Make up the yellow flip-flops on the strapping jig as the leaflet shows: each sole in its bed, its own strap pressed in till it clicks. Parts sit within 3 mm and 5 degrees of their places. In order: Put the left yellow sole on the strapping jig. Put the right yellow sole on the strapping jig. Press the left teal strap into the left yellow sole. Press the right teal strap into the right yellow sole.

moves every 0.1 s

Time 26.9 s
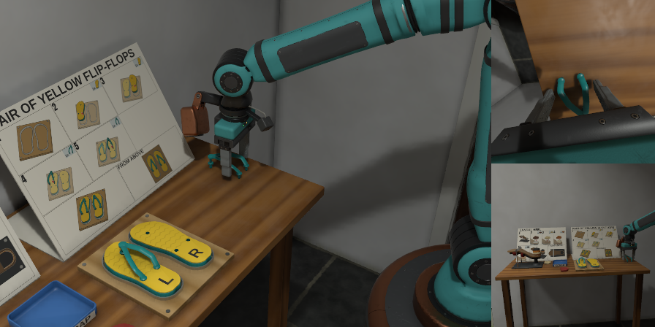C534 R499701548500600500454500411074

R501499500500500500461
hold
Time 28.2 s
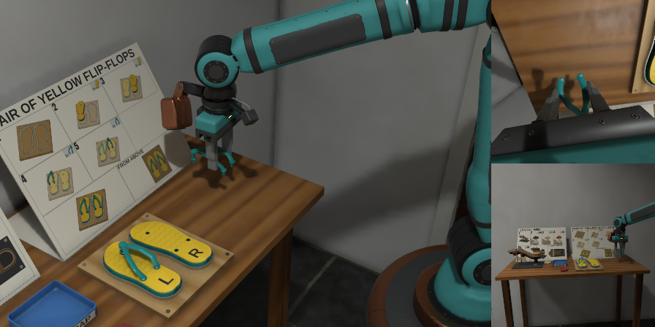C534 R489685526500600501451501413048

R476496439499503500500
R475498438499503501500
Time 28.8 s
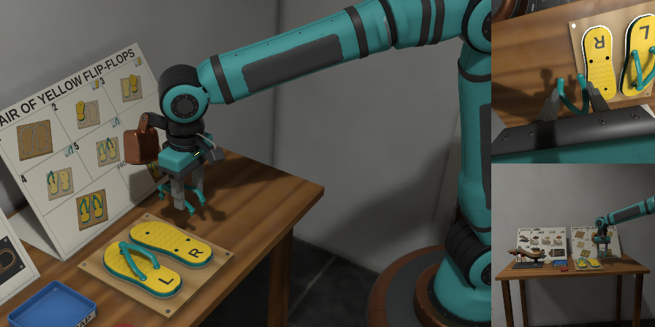C534 R475685492500600501445501416048

R481507452
R486511466499502501500
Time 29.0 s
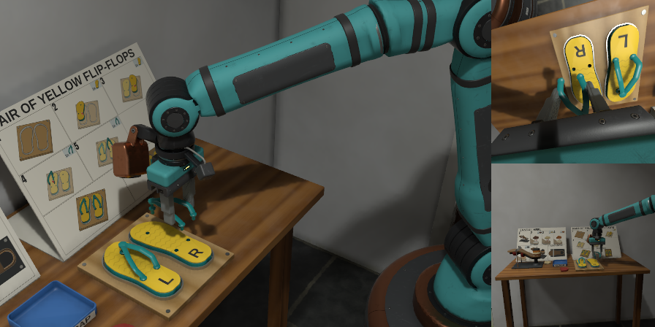C534 R472687484500600501444501417048

R491514478
R497510490
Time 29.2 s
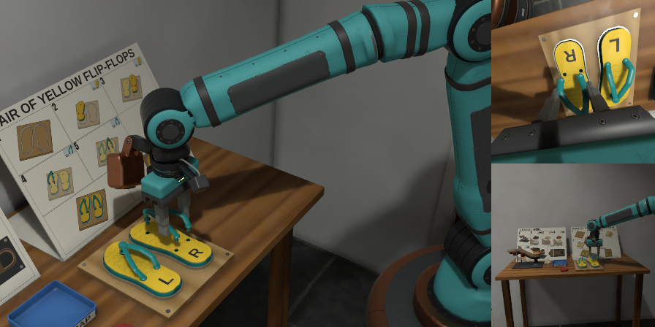C534 R470689480500600500443500418048

R500505497500500500500
R501501500
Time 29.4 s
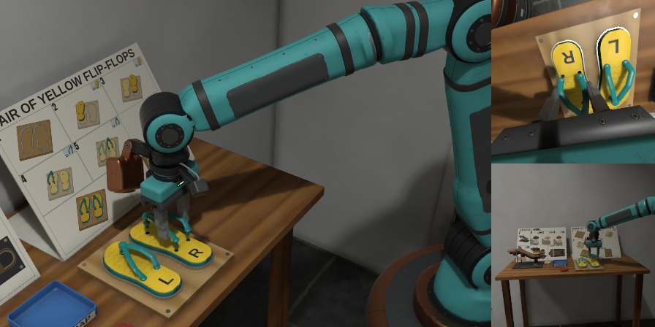C534 R470691480500600500443500418048

hold
hold
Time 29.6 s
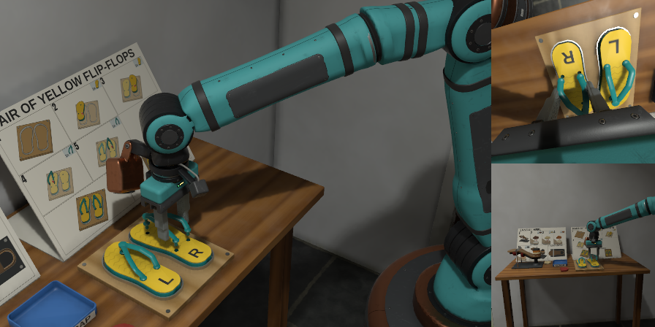C534 R470691479500600500443500417048

hold
R501502501
R501506502500501500500
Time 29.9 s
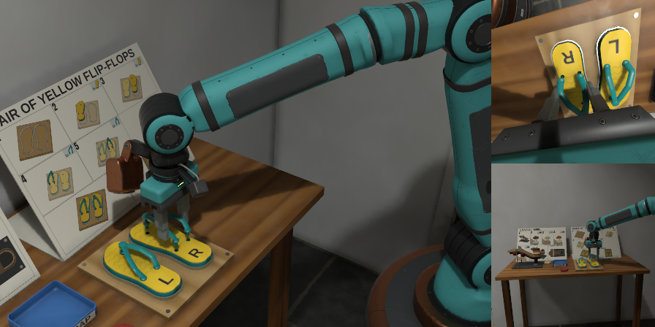C534 R470691479500600500444500417048

R501509502
R501510501
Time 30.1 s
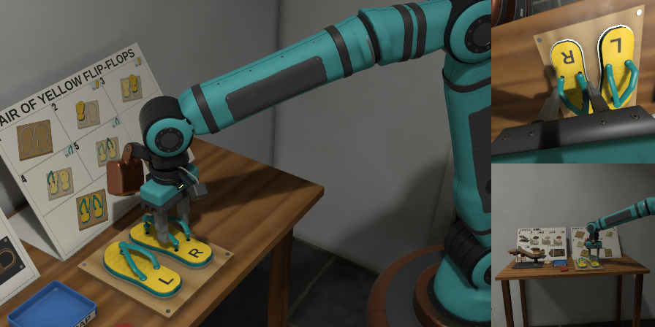C534 R470693480500600500443500418048

R502510500
R502510500
